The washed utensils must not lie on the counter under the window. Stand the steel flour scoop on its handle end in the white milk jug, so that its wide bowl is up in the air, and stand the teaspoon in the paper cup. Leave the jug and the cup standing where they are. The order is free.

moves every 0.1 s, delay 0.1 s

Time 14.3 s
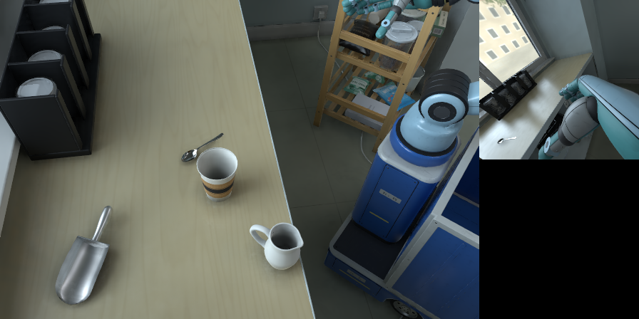C552 R574658486424551460454502589114t518487647i525624648m505625649r485625645l467623622e734646443

hold
Rm500498500
Ri497500500m500477498r500488501l500497501
Ri495500500m500448482r500451492l502474508
Ri494500499m502436454r502430465l507437495
Rm503454449r503441437l509428462
Rm502480464r503473445l506453446
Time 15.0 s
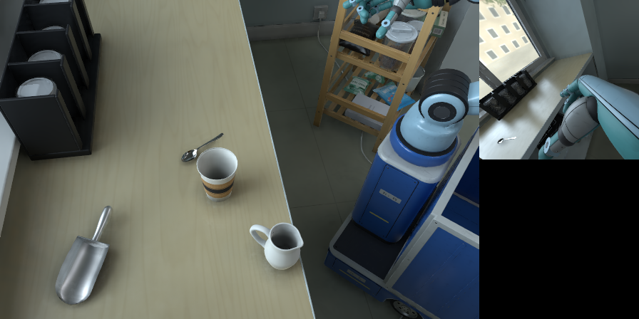C552 R574658486424551460454502589082t518487647i519619649m507554601r488549596l474548603e734646443

Rr501495470l502487457
Rm500498492l499502481
Ri499501500m500500494r500500497l500501493
R499500499501500499500t500503501i499498500r500500499l501501497
R498500499502500497500t500507501i500494500
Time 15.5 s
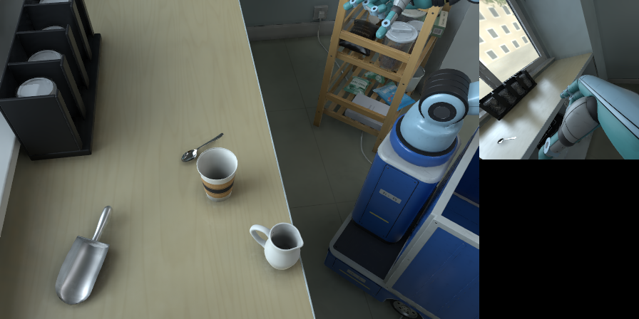C552 R574658486424552460454501589080t518488647i518619649m507552589r488548579l474546572e734646444

R496501498503499495500t500510501i500491500
R493501496505499493500t500511500i500490499
R491501495506499492500t500510500i500490500
R487501493508499490500t500510500i500490498
R484502492509499489500t500510499i500490492
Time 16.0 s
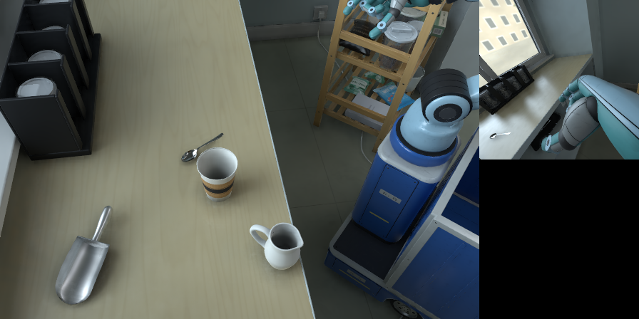C552 R572659485431563463453500588056t518504648i518603649m507552588r488548579l475547571e735639473

R479502490510499488500t500510495i500490486
R473504487512500487500t500511488i501491483
R466507483514500485500t500511484i500496492
R459510478515499484500t501509485i501496494
R454512475514499485500i501497498
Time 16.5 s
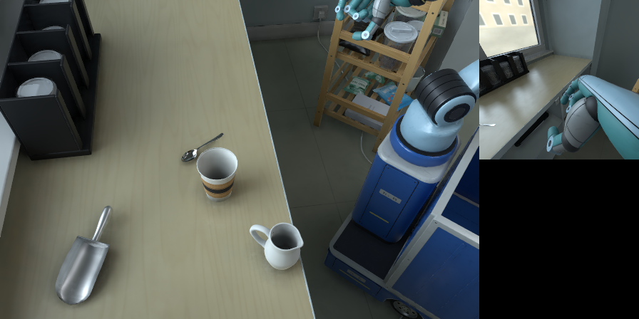C552 R560662479447582477451493587031t519522632i519590632m507552588r488548579l475547571e711622500

R450515473513499487500t500501499i500499499
R448517472512499489500t500507499i501493497m500500498r500500498l500500498
R447518471510498491500t500500499i500499499m501500500r500499500l500500499
R446519470508498494500t500501498i500498499r500499500
R446520471505497497500t501506498i501495499m500500498r500501498l500500498
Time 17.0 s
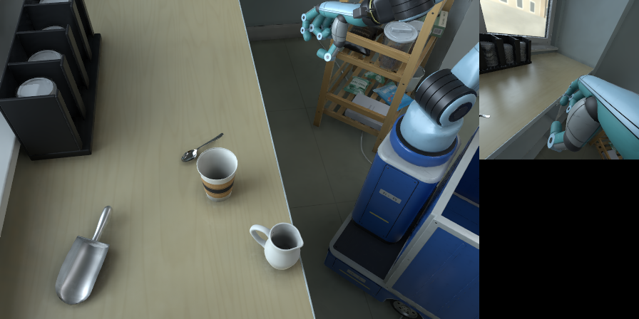C552 R537670466463593492447486584025t519525628i520585629m508552588r488547578l475547570e675605493

R446520471503496499500t501500500i500501501m499500501r500501500l500500501
R446520472501496501500t500499500
R446521472500495501500m500500502r500500502
R447522472499495501500
R448522472499495501500
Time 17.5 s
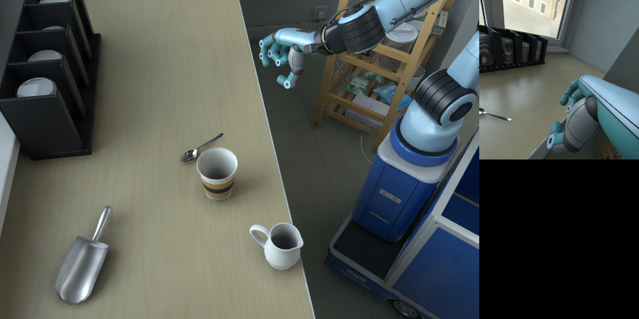C552 R513679452465593493442484580025t519526628i520586630m507552589r488548579l474547571e647602480

R448521472500495500500
R448522472500495497500
R449523473501495494500
R450523473502496490500
R452523474504496487500
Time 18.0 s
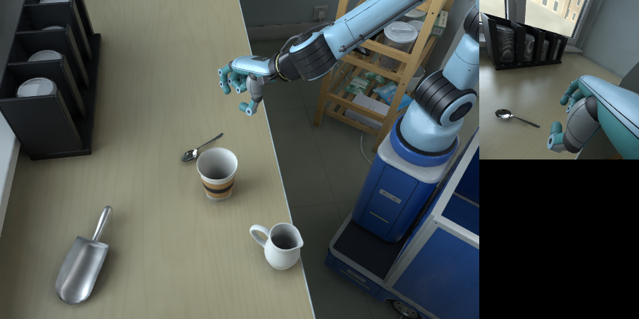C552 R490690439473596493435487575025t519526628i520586630m507552589r488548579l474547571e621605467

R456522476505496485500
R463519479505496486500
R472516483505497488500
R481512488504498492500
R488508492503499495500
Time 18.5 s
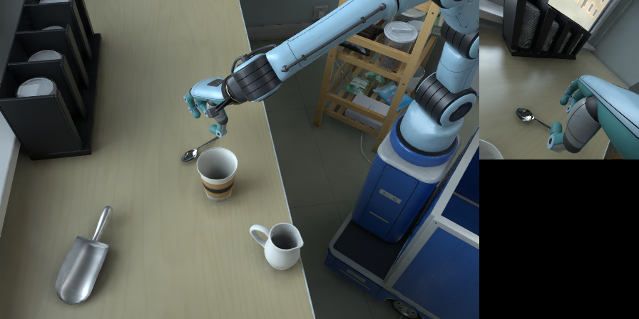C552 R475699430494600500430495571025t519526628i520586630m507552589r488548579l474547571e598612456

hold
hold
hold
hold
R498503497500500499500
R495507494500500498500
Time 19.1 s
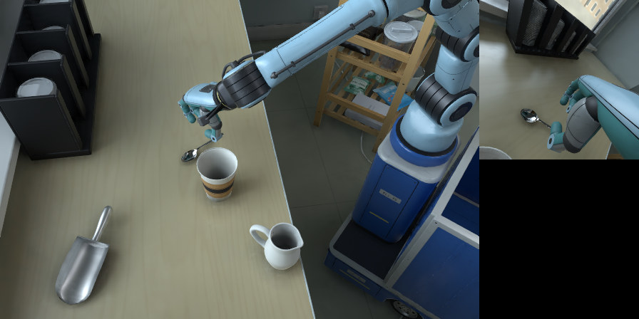C552 R474700429495600502429496571025t519526628i520586630m507552589r488548579l474547571e595614455

R491515488501500497500
R488521483502500496500
R486525480502500495500
R486526480502500495500
R489524485501500496500
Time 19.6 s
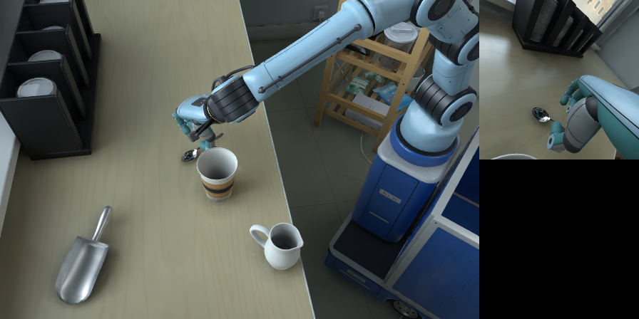C552 R470708422501600504429498571025t519526628i520586630m507552589r488548579l474547571e585621448

R492521489501500497500
R496517495
R499514498
R500510500
R500506500
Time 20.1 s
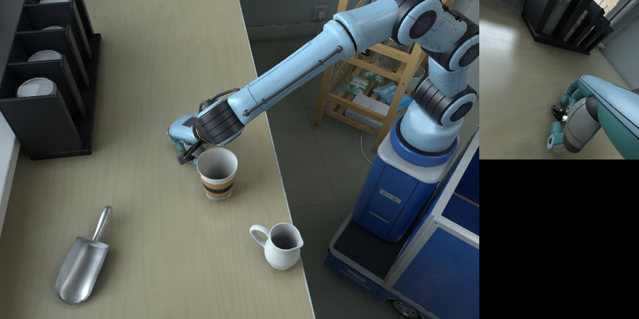C552 R467716418505600505429500571025t519526628i520586629m507552589r488548579l474547571e580625445

R500506500
hold
Ri499502502
hold
Rt501499501
Rt501501501i500500502
Rt501505500i500496501
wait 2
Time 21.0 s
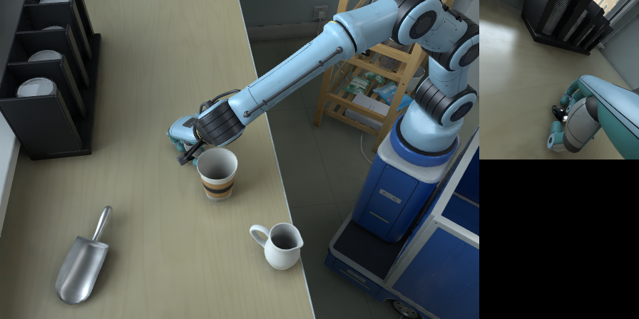C552 R467716419504600505429499571021t520529628i520583628m507552589r488548579l474547571e580625445

Rt500502500i500496501
hold
Rt500502500i500496501
Rt500503500i500496501
hold
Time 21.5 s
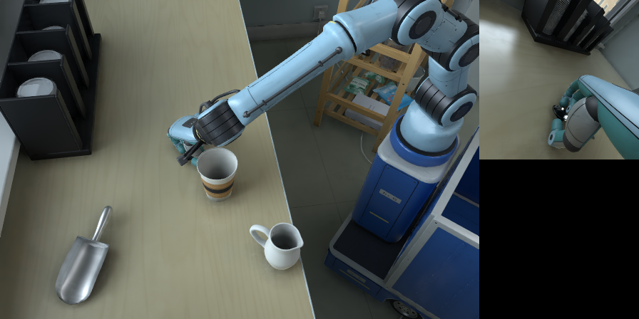C552 R467716418504600505429499571015t520532627i521579628m507552589r488548579l474547571e580625445

Rt501503501i500497502
Ri500497502
Rt501498500i500501501
R502506500t500500499i500499500m500500499r500500499l501500499
Rt500503498i500496499m500500496r500500496l501500497
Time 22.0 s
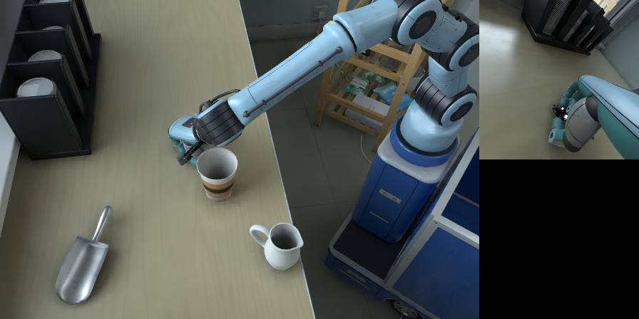C552 R467716418504600505429499571014t520533627i521578628m507552588r488548579l474547571e580625445

Rt500506499i500495499
Ri501495499m500500496r500500496l501500497
Rt501506499i501495499m500500496r500500497l501501497
R501502500m500500496r500500497
R501498500m500500496r500500497l500500497
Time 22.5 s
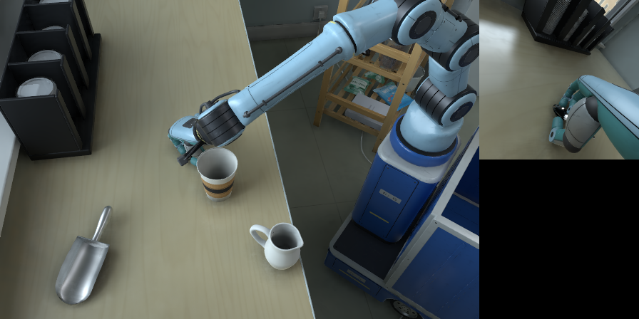C552 R467716418504600505429500571011t520535627i521577628m507552582r488548573l475548566e580625445

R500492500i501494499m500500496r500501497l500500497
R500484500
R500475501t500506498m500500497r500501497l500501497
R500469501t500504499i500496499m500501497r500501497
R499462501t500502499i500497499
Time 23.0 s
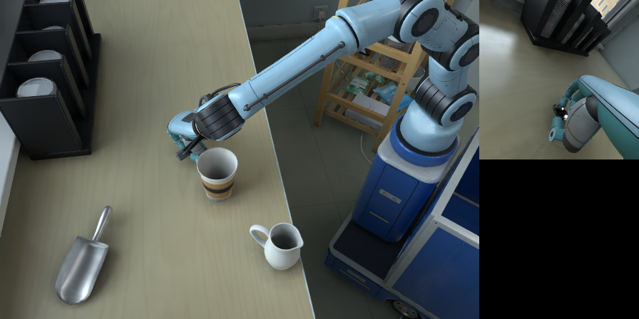C552 R467709418505600505429500571011t520535628i521576629m507552576r489549568l474548562e582623446

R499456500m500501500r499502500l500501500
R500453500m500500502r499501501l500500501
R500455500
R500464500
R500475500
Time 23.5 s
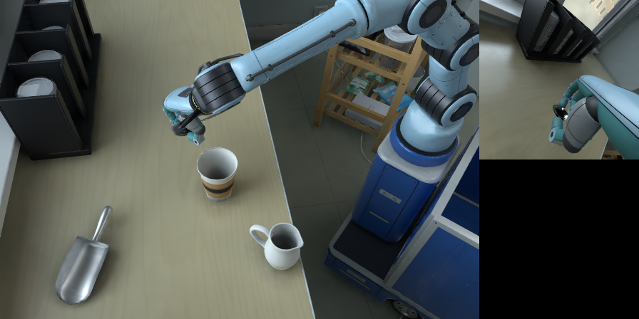C552 R467688418505600505429500571012t520535628i521576629m507553577r488550569l474548562e584619447

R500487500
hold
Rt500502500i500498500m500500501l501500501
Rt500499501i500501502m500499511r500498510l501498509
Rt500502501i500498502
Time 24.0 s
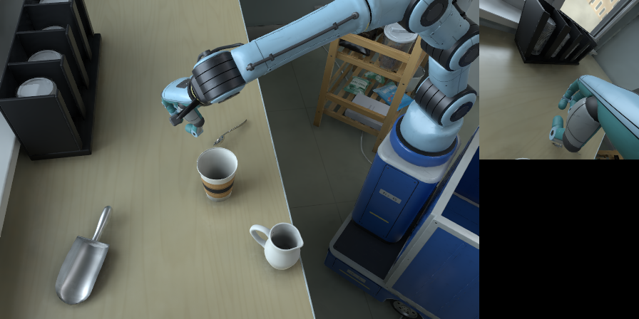C552 R467686419505600505429500571007t521537627i521573629m508551583r488548574l475547567e585619447

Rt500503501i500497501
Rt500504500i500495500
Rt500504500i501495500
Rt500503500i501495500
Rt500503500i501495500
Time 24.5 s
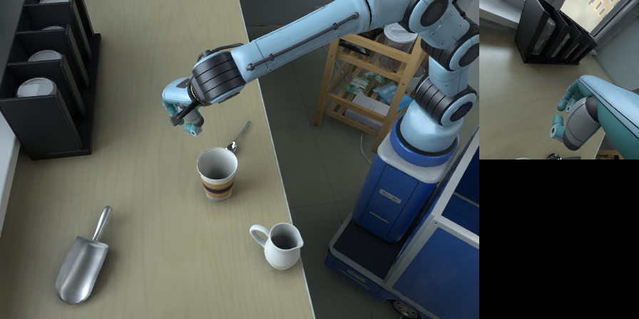C552 R467686418505600505429500571000t521542628i522567630m508552588r488548579l475546571e585619447

Rt500503500i500495500
Rt500504500i500495500
R502500500t500498500i499505500
R506500501500498500500t500494500i499510500
R512501502500496500500t500490500i499513499
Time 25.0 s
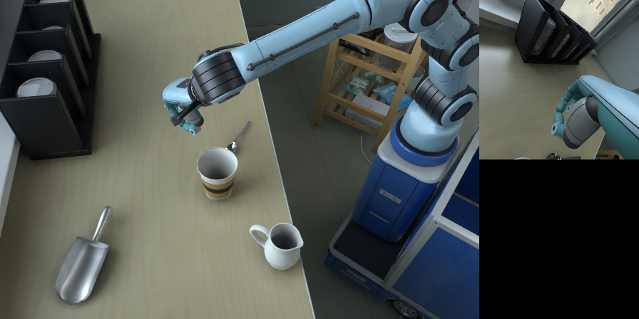C552 R467686419505600505429500570000t521542628i522568630m508552588r488548579l475546571e585618447

R521503504500493500500t499489500i498512499
R529504505500490500500t499489501i498511500
R536504506500487500500t499490500i499510500
R538505506500487500500
R539506506499487500500i500503500
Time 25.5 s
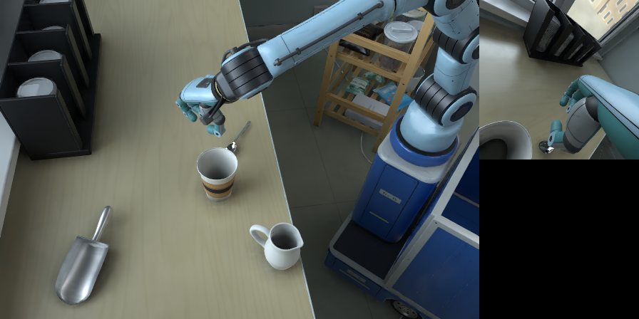C552 R480688421504600506419499558024t520527628i520585629m507552588r488548579l475546571e599611454

R536509506499488500500
R529516505500490499500
R521524504500493499500
R511532502500496499500
R505537501
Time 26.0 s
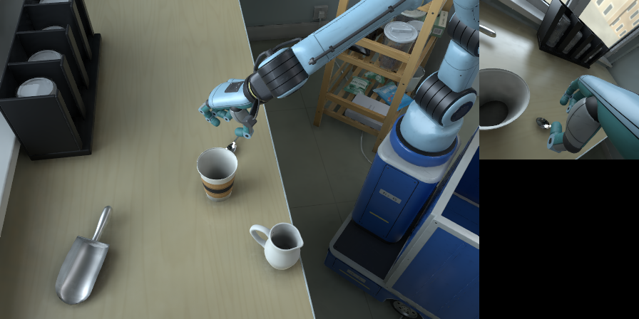C552 R492696423503600506411500546025t520526628i520586630m507552588r488548579l475546571e610607460

R501540500
R501537500e490504495
R501532500
R500526500
R500519500
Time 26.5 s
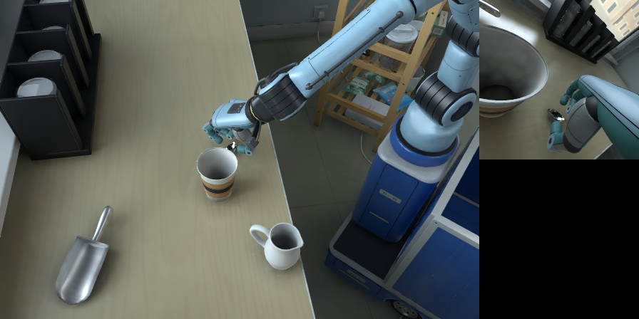C552 R492712423504600506411500546025t520526628i520586630m507552588r488548579l475546571e606609457

R500514500
R500510500
R500506500
R500504500
Ri500501501
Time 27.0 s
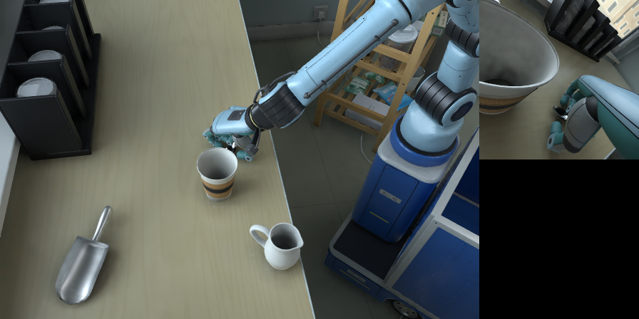C552 R492716423503600506411500546025t520526628i520585628m507552588r488548579l475546571e605610457

hold
Ri499502502
hold
Rt500502500i500499501
Rt500505500i500496501
hold
Rt501504500
Ri501496501
Ri500496501
